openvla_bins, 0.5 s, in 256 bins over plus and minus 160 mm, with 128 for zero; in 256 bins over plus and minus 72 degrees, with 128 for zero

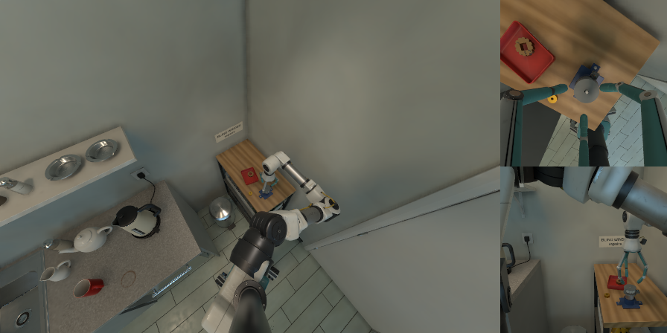R 113 135 1169, 0 50 86, 60 69 -40, 66, tips 0 -40 199, 35 20 199, -34 20 199. Base. Camera 1197, 0 -52 -85

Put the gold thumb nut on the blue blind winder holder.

60 140 139 147 98 65 97 128 128 128 128 128 128 128 128 128 128 128 128
